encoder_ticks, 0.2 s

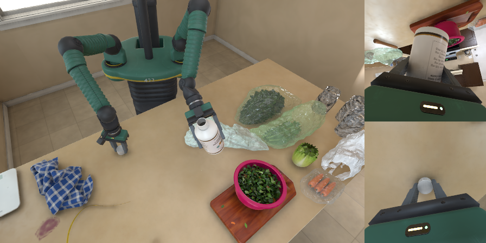R joints 23 61 43 88 -49 52 -128, 556 -156 21, 0 0 -100, -26 -97 0, 41. L joints 20 34 27 112 40 -40 -63, 698 257 240, 87 28 -41, -12 92 38, 84. Torso joints 742. Base. Camera 1144 103 875, -66 6 -75, 9 100 0
2314,2738,2537,3046,1486,2638,590,41,2276,2437,2354,3317,2504,1592,1328,84,742,0,0,2048

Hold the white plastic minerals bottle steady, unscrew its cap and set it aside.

2315,2737,2535,3051,1484,2632,593,31,2297,2449,2347,3288,2510,1594,1291,74,740,0,0,2048
